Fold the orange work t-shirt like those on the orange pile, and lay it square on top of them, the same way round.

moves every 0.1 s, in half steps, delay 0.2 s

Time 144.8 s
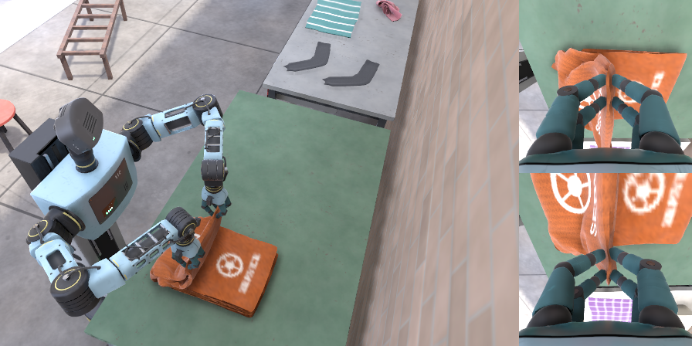C550 R452790398500600500594500465001t517494629i519511630m481513630r481496631e394735348 L470790448500600501594500466003t519514630i519495631m481496631r481514631e458739523

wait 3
R498498501
B502500500
B510500500
B522500500
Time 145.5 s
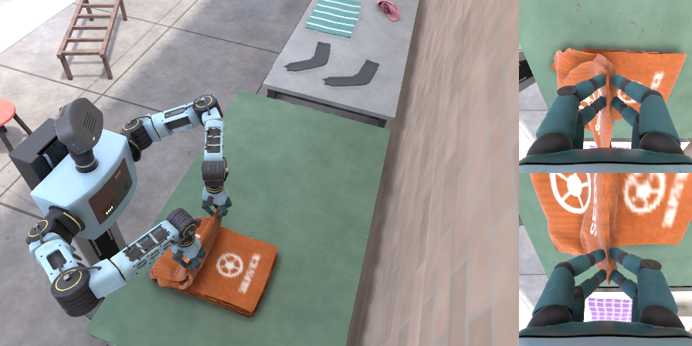C550 R452790398500600500594500465001t517494629i519511630m481513630r481496631e394735348 L470790447500600500594500466003t519514630i519495631m481496631r481515631e459739523

B534500500
B542500500
B544501500
B541501500
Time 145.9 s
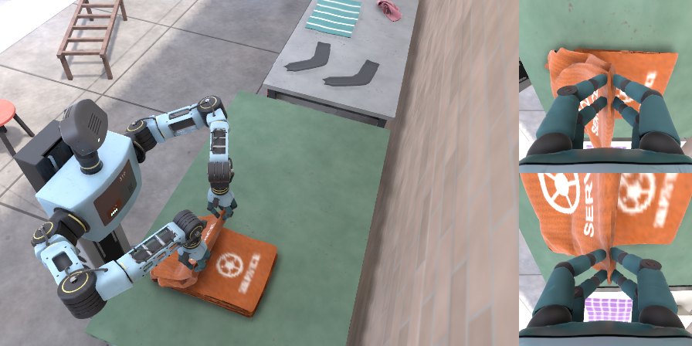C550 R462789394500600500594500465001t517494629i519511630m481513630r481496631e406735344 L480790444500600500594500466003t519514630i519495631m481496631r481515631e471739518

B533500500
B522500500
B510500500
hold
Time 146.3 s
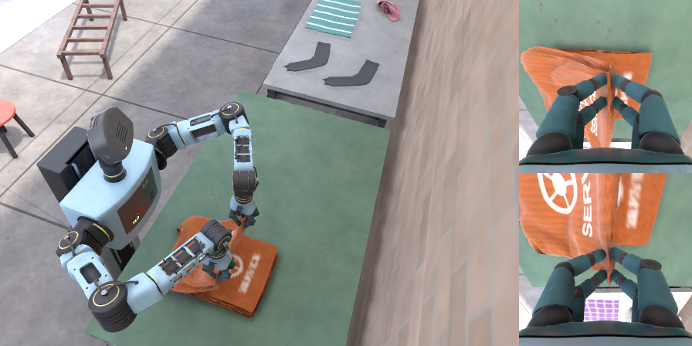C550 R478790389499600500594501465001t517494629i519511630m481513630r481496631e420735338 L496790438500600501594500466003t519514630i519495631m481496631r481515631e485739513

hold
hold
hold
hold
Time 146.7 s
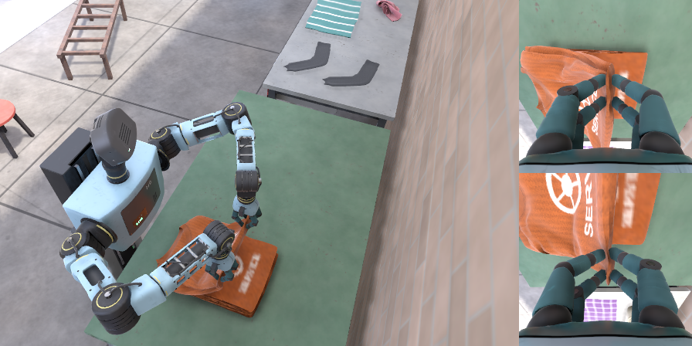C550 R478789388500600500594500465001t517494629i519511630m481513630r481496631e420735338 L496789438500600500594500466003t519514630i519495631m481496631r481515631e485739513

hold
hold
hold
hold
